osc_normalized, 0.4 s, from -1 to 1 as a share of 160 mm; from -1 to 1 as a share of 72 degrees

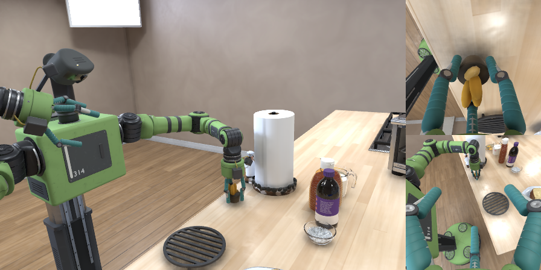R 324 -92 402, 21 88 -42, 93 -4 37, 102. L 439 358 22, 0 0 -100, 94 33 0, 46. Camera 960 -456 545, -60 75 -28, 79 60 -7

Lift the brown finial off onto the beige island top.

[0.000, 0.001, -0.011, 0.000, 0.000, 0.000, -1.00, 0.000, 0.000, -0.008, 0.000, 0.000, 0.000, 0.51]
